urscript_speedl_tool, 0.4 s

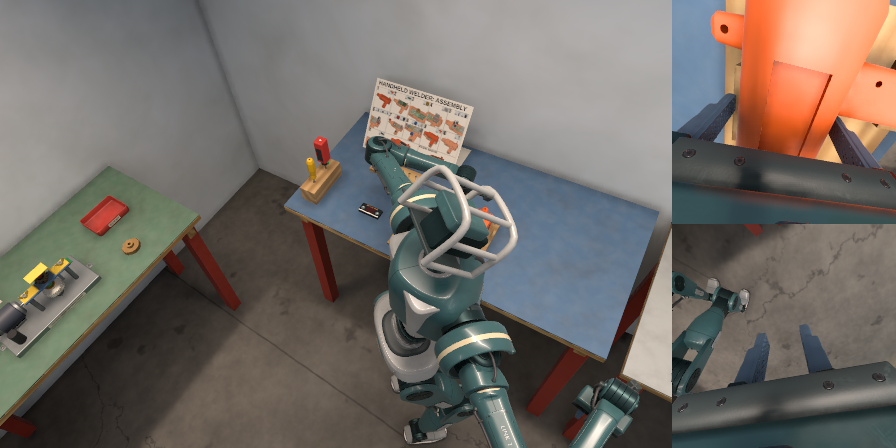R 479 1314 307, 0 100 0, 68 0 -73, 38. L 280 1396 1044, 0 100 1, -56 1 -83, 110. Base. Camera 1471, -10 80 60, 99 12 0

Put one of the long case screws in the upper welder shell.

speedl(in_tool([0.000, 0.000, 0.000, 0.00, 0.00, 0.00]), a=5) # right
rq_move(167) # right
speedl(in_tool([0.000, 0.000, -0.033, 0.00, 0.00, 0.00]), a=5) # left
rq_move(0) # left
set_base([0.000, 0.000, 0.000])
